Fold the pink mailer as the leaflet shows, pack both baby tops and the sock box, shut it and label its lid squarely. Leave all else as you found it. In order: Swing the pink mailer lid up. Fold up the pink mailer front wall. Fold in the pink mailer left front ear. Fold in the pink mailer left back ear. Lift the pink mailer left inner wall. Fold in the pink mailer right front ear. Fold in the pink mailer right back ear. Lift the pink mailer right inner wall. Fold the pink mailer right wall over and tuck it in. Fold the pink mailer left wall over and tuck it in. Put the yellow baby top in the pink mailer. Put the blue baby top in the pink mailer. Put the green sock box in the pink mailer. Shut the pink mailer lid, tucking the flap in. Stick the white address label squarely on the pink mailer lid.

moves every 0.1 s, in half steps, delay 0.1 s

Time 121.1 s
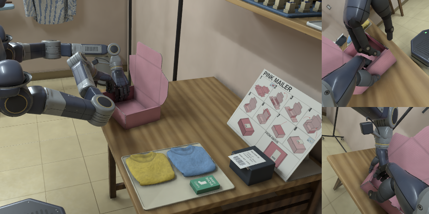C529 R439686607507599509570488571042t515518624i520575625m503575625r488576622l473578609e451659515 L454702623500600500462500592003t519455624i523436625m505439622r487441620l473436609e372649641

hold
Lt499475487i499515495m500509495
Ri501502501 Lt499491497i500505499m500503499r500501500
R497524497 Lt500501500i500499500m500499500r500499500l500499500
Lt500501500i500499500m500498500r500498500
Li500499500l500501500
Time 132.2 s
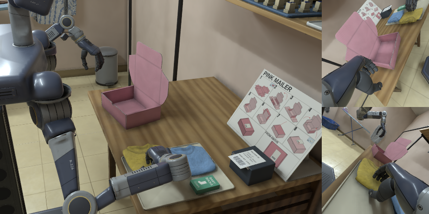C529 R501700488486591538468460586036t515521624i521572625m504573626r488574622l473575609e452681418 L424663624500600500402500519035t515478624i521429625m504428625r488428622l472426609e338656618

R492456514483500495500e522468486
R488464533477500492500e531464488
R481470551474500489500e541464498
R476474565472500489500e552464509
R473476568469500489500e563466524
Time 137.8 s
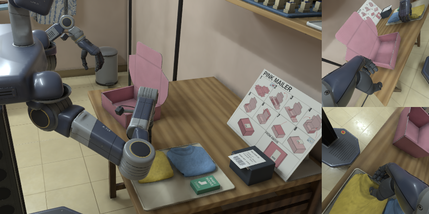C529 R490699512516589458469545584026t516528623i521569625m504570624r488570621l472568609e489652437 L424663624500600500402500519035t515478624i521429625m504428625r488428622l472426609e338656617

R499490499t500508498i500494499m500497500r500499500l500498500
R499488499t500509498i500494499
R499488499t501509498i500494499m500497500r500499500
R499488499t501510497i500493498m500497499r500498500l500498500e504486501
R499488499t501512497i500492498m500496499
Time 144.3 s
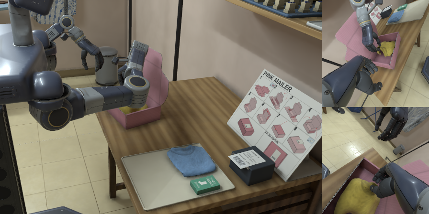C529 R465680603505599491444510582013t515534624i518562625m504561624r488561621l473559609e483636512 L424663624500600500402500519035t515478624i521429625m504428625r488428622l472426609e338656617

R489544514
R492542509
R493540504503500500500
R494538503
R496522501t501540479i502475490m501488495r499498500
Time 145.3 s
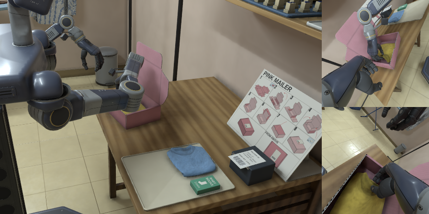C529 R462694608506599491444511582014t513534624i516563625m503563625r487564622l473559609e478643516 L424663624500600500402500519035t515478624i521429625m504428625r488428622l472426609e338656617

Rt501499500i503500500m500501500r500501500l500501500
Rt500498500i501502500m500502500r500502500l500503500
Rt500497500i501503500m500503500r500503500l500504500
Rt500495500i500503499m500503499r500504500l500505500
Rt501486500i501510499m500510499r500509499l500510500
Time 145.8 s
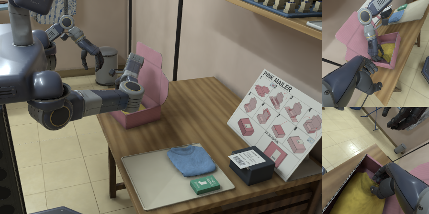C529 R462695608506599491444511582020t514532624i520566626m504566626r487567622l473561609e478644516 L424663624500600500402500519035t515478624i521429625m504428625r488428622l472426609e338656617

Rt501488500i501508500m500508500r501506499l500511500
Rt501494500i501504500r501503499l500510500
Ri501499500r500499500
Ri500498500r500499500l500502500
Rm501501500
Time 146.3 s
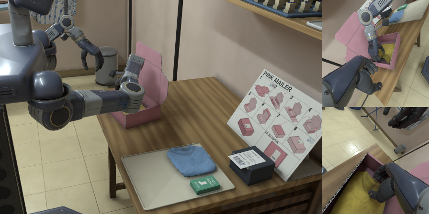C529 R462695608506599491444511582039t515520624i521574625m504575625r487574621l473575609e478644515 L424663624500600500402500519035t515478624i521429625m504428625r488428622l472426609e338656617

R500496497
R500484494504500504500
R503472491509500506500m500499500
R507462487509500506500m500497500e519490477
R508454483509500506500
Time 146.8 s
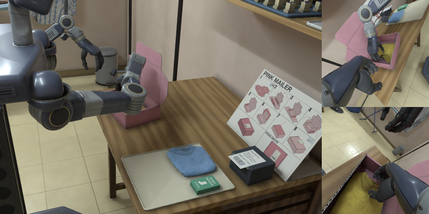C529 R463691607503600495444506583038t515520624i521573625m504575625r488573622l473575609e480644513 L424663624500600500402500519035t515478624i521429625m504428625r488428622l472426609e338656617

R511446477507500504500
R514436471506500503500
R521426459
R529422447e526466461
R540442430e532472444
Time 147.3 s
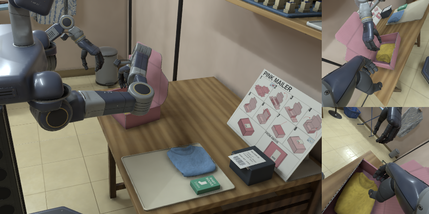C529 R467674599501600500444500583037t515521624i521573625m504573625r488573622l473575609e487640505 L424663624500600500402500519035t515478624i521429625m504428625r488428622l472426609e338656618

R548466419e531492433
R554484410499500501500e529508425
R555492409e524510420
R557494410e519510423
R557494410e513510423
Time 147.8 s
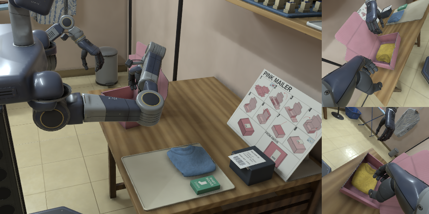C529 R482667577500600500444500583037t515521624i521573625m504572625r488573622l473575609e495638485 L424663624500600500402500519035t515478624i521429625m504428625r488428622l472426609e338656617

R557494407e509508425
R558494409e505506429
R562498413e500508439
R567502417e498506445
R569504420e495508451
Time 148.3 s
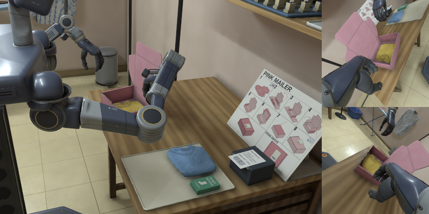C529 R499666553500600500444500583037t515521624i521573625m504572625r488573622l473575609e498640465 L424663624500600500402500519035t515478624i521429625m504428625r488428622l472426609e338656617

R568504418e494508455
R568506415501502501500e494502455
R565506413506506503500e491504449
R562506410509510506500
R558508409511512505500
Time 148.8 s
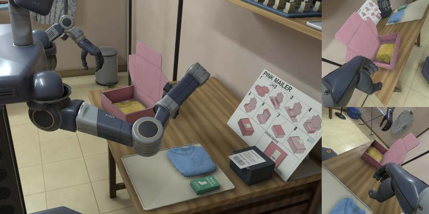C529 R518668530498600503447496584037t515521624i521573625m504572625r488573622l473575609e496642450 L424663624500600500402500519035t515478624i521429625m504428625r488428622l472426609e338656617

R558510409511512505500
R558510409511512505500e484506459
R558508409511514505500
R557508407511514505500
R557510407513512507500
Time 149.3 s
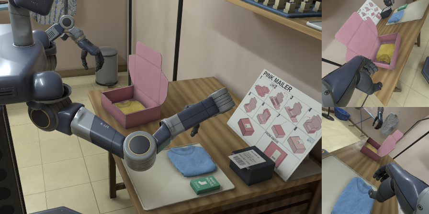C529 R535670506494599516458483589037t515521624i521573625m504572625r488573622l473575609e491646438 L424663624500600500402500519035t515478624i521429625m504428625r488428622l472426609e338656617

R552510414511512505500
R532504450
R510500484500502500500
hold
hold
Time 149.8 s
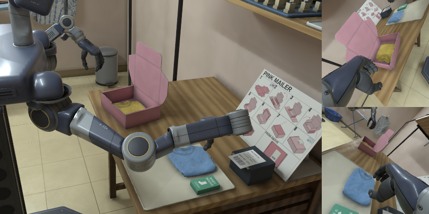C529 R544672492491597523465475590037t515521624i521573625m504572625r488573621l473575609e491646437 L424663624500600500402500519035t515478624i521429625m504428625r488428622l472426609e338656617

hold
hold
R500534492509502503500e497516497
R503570483516502507500e490536502
R504584479518502507500e492542509
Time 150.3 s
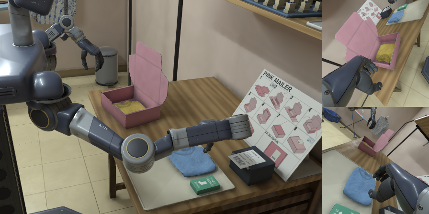C529 R544677491490596527466472590037t515521624i521573625m504572625r488573621l473575609e490647436 L424663624500600500402500519035t515478624i521429625m504428625r488428622l472426609e338656617

R503580483518502507500e493536516
R500570489513502504500
R498558493507502501500
R497548497
R497540503
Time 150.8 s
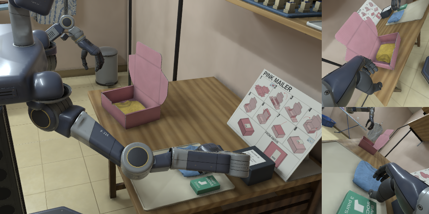C529 R545697488486591538469459586037t515521624i521573625m504572625r488573621l473575609e489656440 L424663624500600500402500519035t515478624i521429625m504428625r488428622l472426609e338656617

R493520516500500500500
R489508526t500499501
R486506531t500498501
R486502534t500498501
R486500534
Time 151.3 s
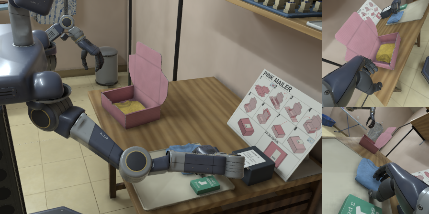C529 R543701493487591538469460586037t515521624i521573625m504572625r488573621l473575609e488660441 L424663624500600500402500519035t515478624i521429625m504428625r488428622l472426609e338656617

R485502538e494512500
R485502538t500503500e496510499
R485502536
R489502523t500503500
R494498509t500503500
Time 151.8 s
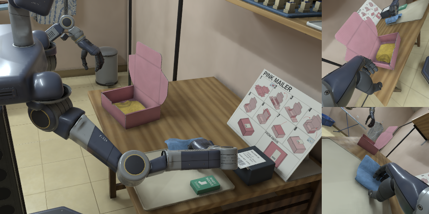C529 R540700503487592538469460586038t515520625i521573625m504572625r488573621l473575609e486663440 L424663624500600500402500519035t515478624i521429625m504428625r488428622l472426609e338656618

R497480500496500499500
R499460499490500496500t500502499
R493456513484500493500t500500499
R485462533479500493500t500499500
R480468553473500491500
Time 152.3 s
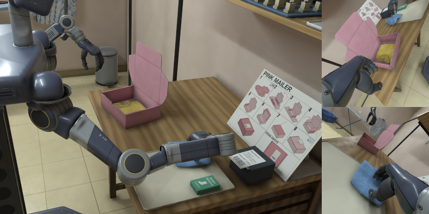C529 R539693505490595529468469590036t515522624i521573625m504572625r488573621l473575609e487661439 L424663624500600500402500519035t515478624i521429625m504428625r488428622l472426609e338656618

R477474564469500489500e519464515
R476476568469500489500e523456522
R474478570469500489500
R467484571469500489500
R462490574470500488500
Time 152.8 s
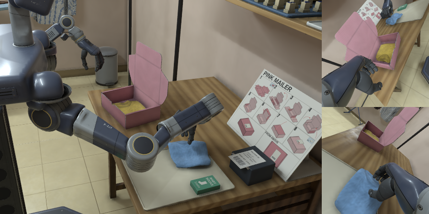C529 R533687522500600499466500594037t515521625i521573625m504572625r488573621l473575609e492651444 L424663624500600500402500519035t515478624i521429625m504428625r488428622l472426609e338656617

R459494577470500488500
R462496571473500491500e519460569
R475496543483500495500
hold
hold
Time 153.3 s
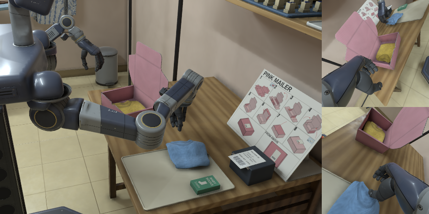C529 R525686538508597477467525591037t515521625i521573625m504572625r488573621l473575609e497642459 L424663625500600500402500519035t515478624i521429625m504428625r488428622l472426609e338656617

hold
hold
hold
hold
R506524503486500495500
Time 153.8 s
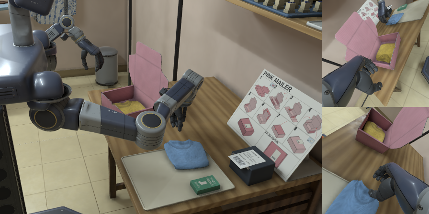C529 R525686537508597477467524591037t515521625i521573625m504572625r488573621l473575609e497642459 L424663624500600500402500519035t515478624i521429625m504428625r488428622l472426609e338656617

R511548505473500491500
R511552505472500489500
R510548501476500490500
R506544497
R501536493496500499500
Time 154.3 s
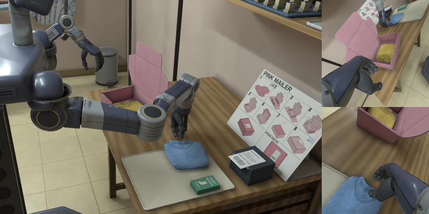C529 R528698538515589457470545584037t515521625i521573625m504572625r488573621l473575609e497642469 L424663624500600500402500519035t515478624i521429625m504428625r488428622l472426609e338656617

R504520484e498506493
R505506480e500500486
R505500474e501496482
R507500473t500499500e500500480
R509500473
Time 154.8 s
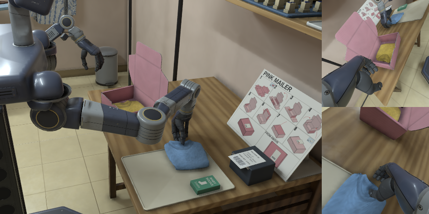C529 R529702534515589457470546584036t515522624i521573625m504572625r488573621l473575609e497643468 L424663624500600500402500519035t515478624i521429625m504428625r488428622l472426609e338656617

R508500474
R505498474t500499500
R505498477
R504498484
Rm499499500
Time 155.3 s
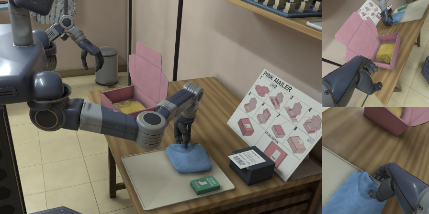C529 R531702528515589457470546584038t515521624i521573625m504574625r488573621l473575609e497644463 L424663624500600500402500519035t515478624i521429625m504428625r488428622l472426609e338656617

Ri500498500
hold
Rt500504500i501500500r500496500l500496500
Rt500505500r500495500l500495500
Rt500505500r500495500l500495500
Rt500501500i500499500r500497500l500498500
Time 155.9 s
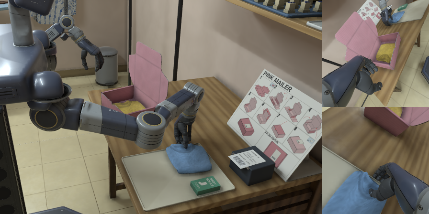C529 R532701528515589457470546584036t515524625i522574626m504574626r487571622l473571609e497644462 L424663624500600500402500519035t515478624i521429625m504428625r488428622l472426609e338656617

Rt501506498i499495499m501497499r500498500
Rt501507498i499494499m501496499l500499500
Rr500498499
R500498494t500505499r500497499
R500494494
R500492497r500499500
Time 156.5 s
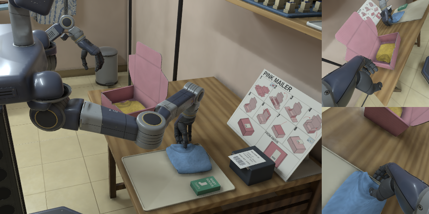C529 R532701528515589457470546584032t515526624i521573625m504573625r487570621l473569609e497644462 L424663624500600500402500519035t515478624i521429625m504428625r488428622l472426609e338656617

R499492499
R499492499
R500492497t500505499i500496499m499497499r500499500
R500492497t500506499i500495499m500498500l500499500
R499490499t500506499
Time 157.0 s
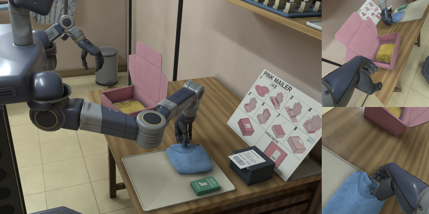C529 R532699527515589457470546584026t515529623i521570625m504570625r487568621l473569609e497643462 L424663624500600500402500519035t515478624i521429625m504428625r488428622l472426609e338656617

R499488499t500507499i500494500m500498500r500499500l500499500
R499488499t500508498i500494499l500499500
R499488499t500509498i500493499m500497500r500499500l500498500
R499488499t501510497i500492498m500497499r500499500l500497500
R499488499t501511497i500491498m500496499r500498500
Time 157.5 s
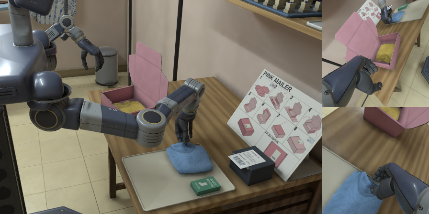C529 R532697527515589457470546584020t515533623i521567625m504567625r487567621l473568609e497642462 L424663624500600500402500519035t515478624i521429625m504428625r488428622l472426609e338656617

R497488497t501512496m500496499
Rt501514496i499491498m500496499r500498500l500499500
Rt502515495i499491498m500496499r500498500
Rt502517495i499490498m500495499l500499500
Rt502518494i500489497r500498499l500499500
